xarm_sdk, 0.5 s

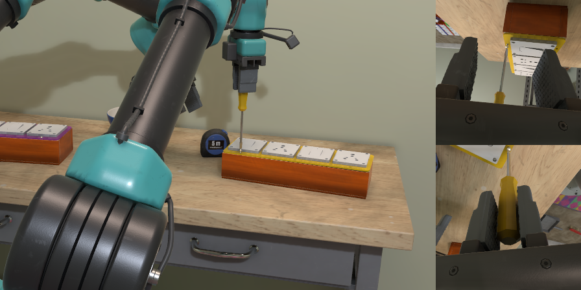R 769 19 217, 0 0 -100, -64 -77 0, 20. L 761 163 147, -4 -53 -85, 100 -2 -4, 57. Camera -400 -595 506, 82 48 -31, 51 -86 3
right.set_servo_cartesian([769.1, 19.1, 217.1, 179.9, -0.3, -39.7])
right.set_gripper_position(185)
left.set_servo_cartesian([760.7, 162.8, 147.1, -177.3, 31.9, 90.2])
left.set_gripper_position(512)

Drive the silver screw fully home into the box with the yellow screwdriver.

right.set_servo_cartesian([770.2, 21.5, 215.3, 179.7, 0.1, 4.3])
right.set_gripper_position(0)
left.set_servo_cartesian([760.6, 162.9, 147.2, -177.3, 31.9, 90.2])
